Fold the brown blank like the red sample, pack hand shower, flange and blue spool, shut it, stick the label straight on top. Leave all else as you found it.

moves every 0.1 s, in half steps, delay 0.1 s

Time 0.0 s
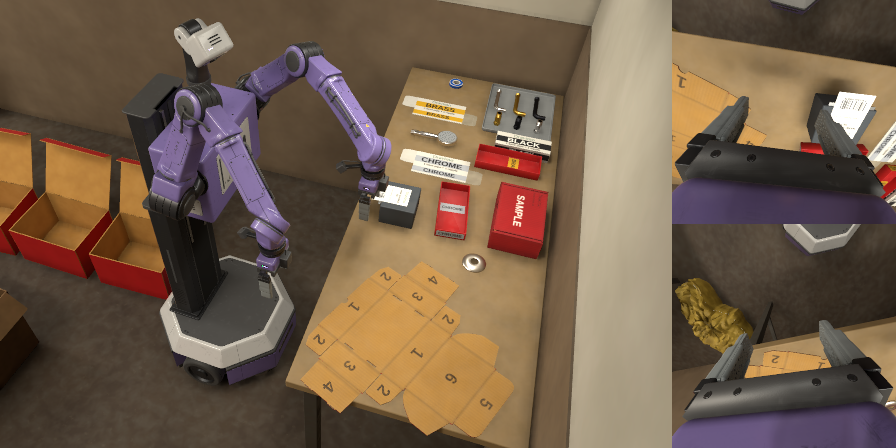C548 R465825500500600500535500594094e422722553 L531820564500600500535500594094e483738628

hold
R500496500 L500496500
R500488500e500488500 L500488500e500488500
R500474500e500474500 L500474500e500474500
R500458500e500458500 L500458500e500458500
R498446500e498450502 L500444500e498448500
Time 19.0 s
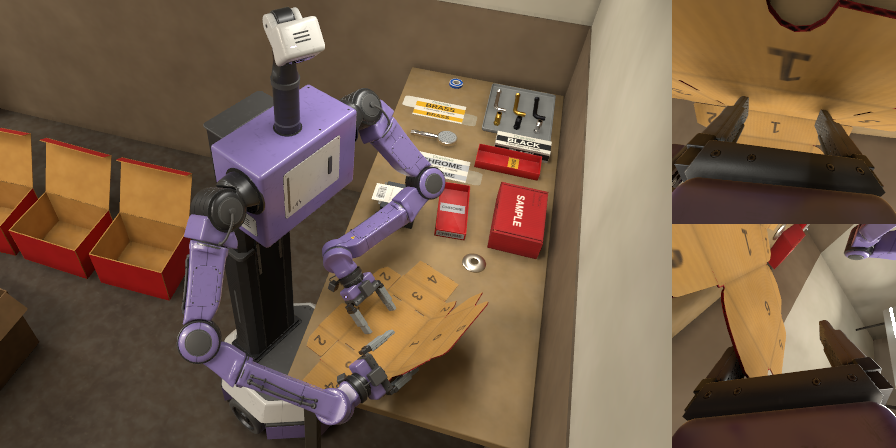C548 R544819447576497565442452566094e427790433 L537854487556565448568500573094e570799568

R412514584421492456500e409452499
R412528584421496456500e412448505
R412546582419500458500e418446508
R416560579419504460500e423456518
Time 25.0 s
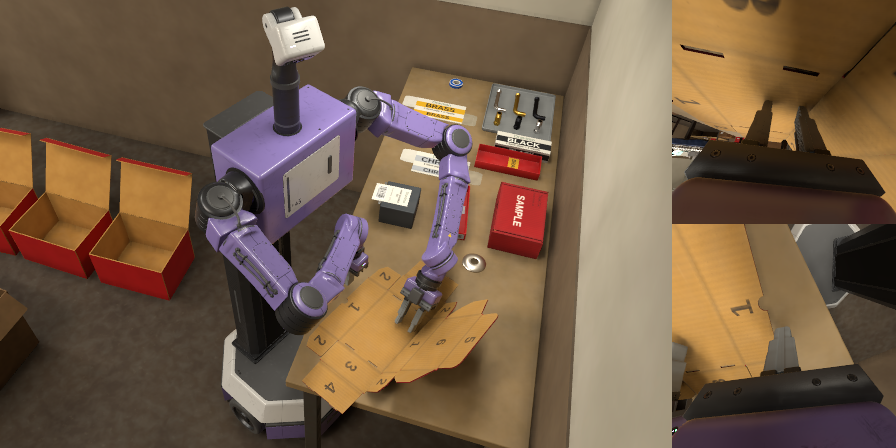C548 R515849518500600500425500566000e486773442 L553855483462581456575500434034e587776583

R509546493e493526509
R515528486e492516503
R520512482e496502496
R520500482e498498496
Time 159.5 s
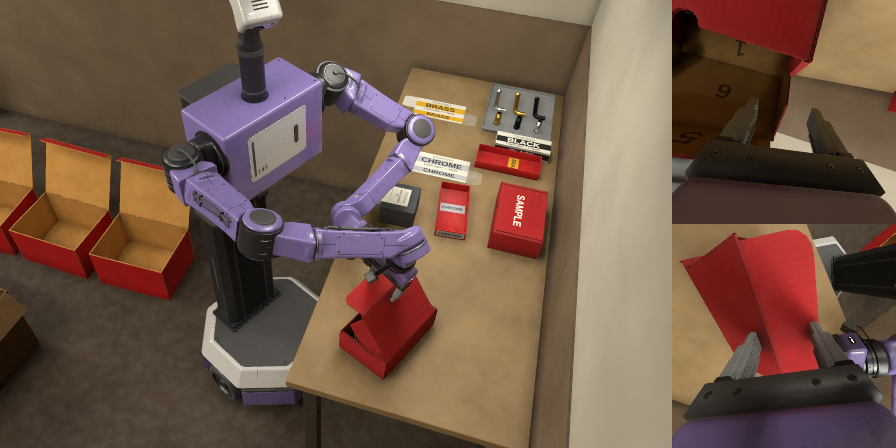C548 R535812486481597518430474567070e463743470 L551823506570538440563507578080e564779601

L570504557534532496500
L546516521562560496500
L521524492584580495500e524392536
L508528477590588495500e517400504
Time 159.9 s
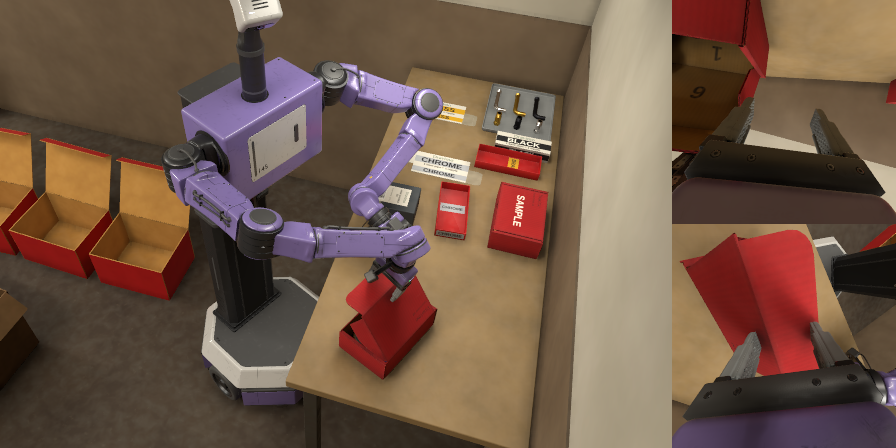C548 R535812486481597517430474567070e463743470 L561823516562547437574494567080e570765615

L501530472584592499500e511400475
Re500502500 L497528468575596504500e505404451
L495524466556590512500
L489520467538582518500
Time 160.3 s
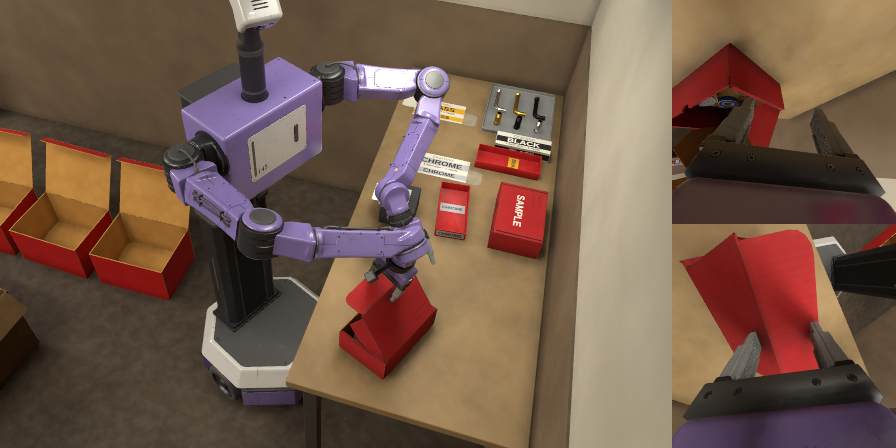C548 R535812486481597517430474567070e463744470 L562829513530577444595471511080e572748613

L489518469526574521500
L489518469522572522500
L489522469525576524500
L485526471525576526500
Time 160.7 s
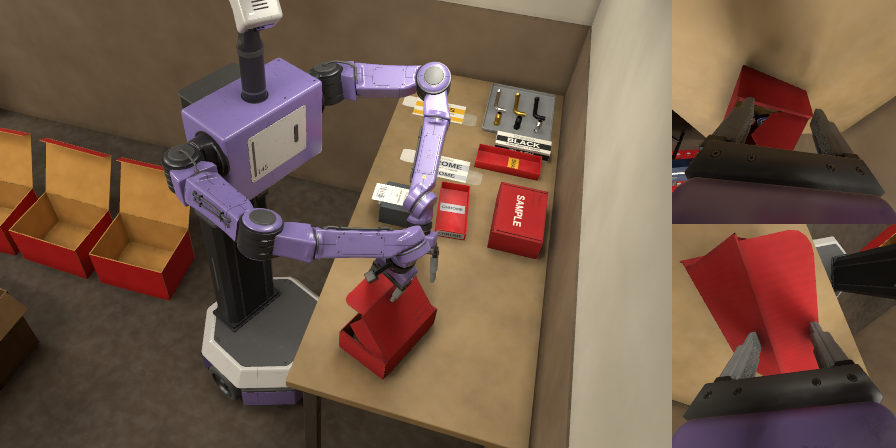C548 R535812486481597517430474567070e463744470 L561832507498589455591484463080e571740604

L484530478516560522500
L487532487
L492536497
L496536500
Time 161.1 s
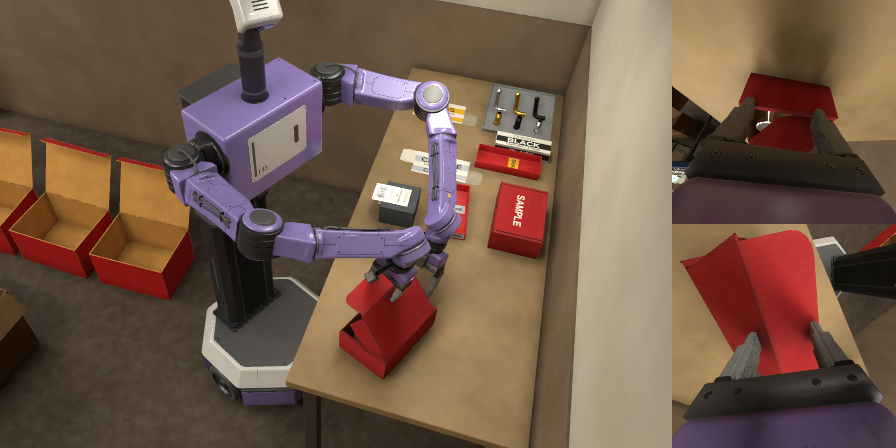C548 R535812486481597518430474567070e463744470 L559837503473591470573500432080e570749594

L498528502500500500500
hold
hold
hold
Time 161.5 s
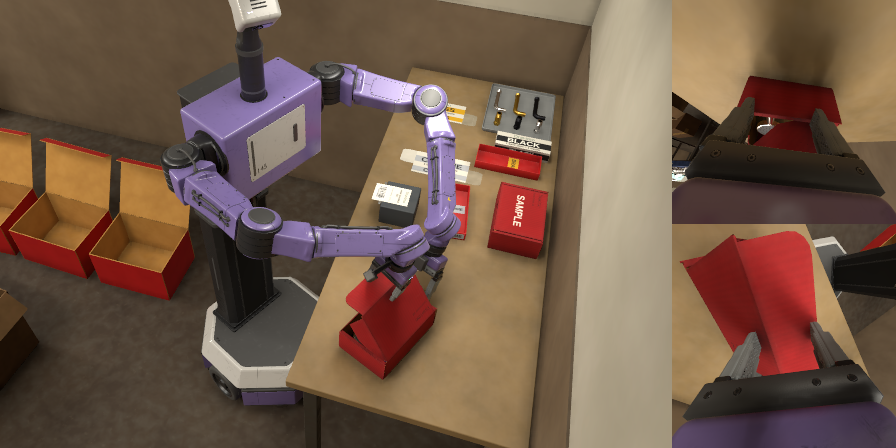C548 R535812486482597517430475567070e463744470 L559839503472591469573499431079e570751594

R502520496486498485500
R502536496473496469500
R500548496461496458500e448492459
R500546498459498456500e454494467
